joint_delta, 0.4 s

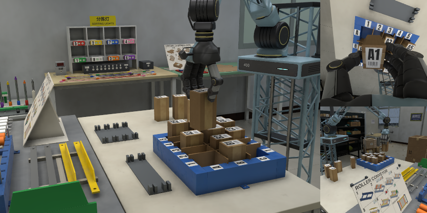R joints -4 41 21 87 -17 55 125, 767 229 305, -1 -1 -100, -9 -100 1, 53, tips 0 -39 175, 30 37 178, 0 37 178, -30 37 178. Torso joints 585. Camera 1575 1032 548, -59 -77 -25, -79 61 -2

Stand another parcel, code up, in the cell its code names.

R442537463455519493628485t500510498i500496499m500493499r500495499
